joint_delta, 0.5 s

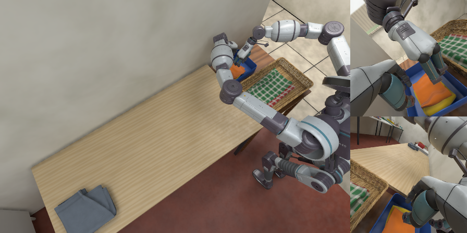R joints 127 35 -102 84 125 -56 -53, 791 -44 133, 0 0 -100, 0 100 0, 28, tips 21 34 153, 30 82 155, 6 82 154. L joints 122 19 -96 57 126 -65 -61, 895 -18 134, 1 0 -100, 1 100 0, 28, tips 22 -34 153, 30 -82 155, 5 -82 155. Torso joints 380. Base. Camera 144 966 1500, 37 -22 -90, -57 -82 -4

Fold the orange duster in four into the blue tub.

R508510503510501493505501t500500500i500500500m500500500 L506505505502500491503499t500500500i500500500m500500500 B500500500
